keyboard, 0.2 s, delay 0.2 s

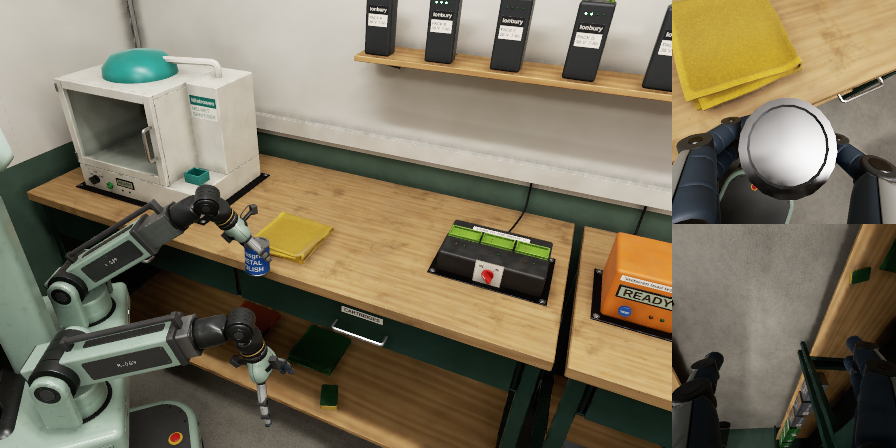R -141 1019 813, 28 96 1, 22 -8 97, 126, tips 0 -75 146, 12 74 147, -12 74 147. L -216 832 1156, 43 86 29, 62 -4 -79, 61, tips 0 43 146, 12 -33 146, -12 -38 147. Camera 1821, 0 54 84, 100 0 0

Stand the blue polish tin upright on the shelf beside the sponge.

L> f40 s20 e1 x15
